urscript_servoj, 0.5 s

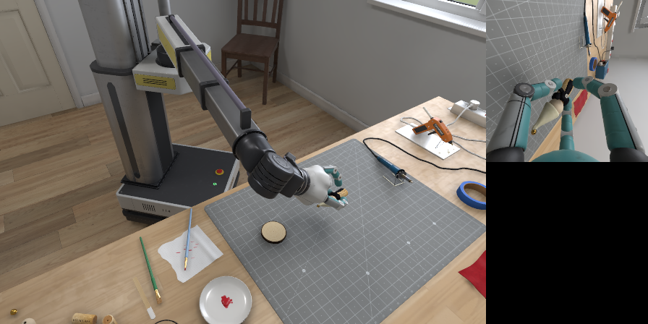R joints 55 217 217 55 -94 -56, 705 -589 880, 63 53 -57, 73 -17 66, 28, tips 0 -18 146, 17 10 147, -25 14 149. Torso joints 540. Camera 582 -1155 1437, -15 74 -66, 98 21 2
servoj([0.9624, 0.217, 0.217, 0.9613, -1.6422, -0.9783])
rq_move(205)
set_thumb([0.000, -0.018, 0.146])
set_index([0.017, 0.010, 0.147])
set_middle([-0.025, 0.014, 0.149])
set_torso([0.540])

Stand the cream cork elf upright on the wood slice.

servoj([0.9945, 0.167, 0.167, 0.8435, -1.3122, -1.4792])
rq_move(231)
set_thumb([0.000, -0.012, 0.143])
set_middle([-0.019, 0.006, 0.146])
